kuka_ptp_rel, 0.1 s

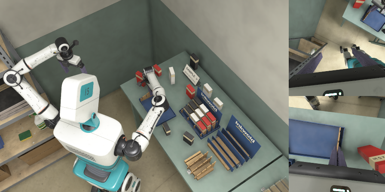R joints 90 8 -109 51 -77 75 -102, 591 -88 43, 0 0 -100, 60 80 0, 3. L joints -10 138 40 102 -38 98 -143, 347 270 412, 0 0 -100, 0 -100 0, 128. Torso joints 406. Base. Camera -353 -606 1716, 46 28 -84, 41 -91 -8

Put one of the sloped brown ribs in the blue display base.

R: PTP_REL {A1 0.04, A2 0.04, A3 -0.01, A4 0.12, A5 -0.01, A6 -0.01, A7 0.07}
R: GRIP(17.6)
L: PTP_REL {A1 0.06, A2 -0.04, A3 0.00, A4 0.04, A5 0.00, A6 0.02, A7 0.02}
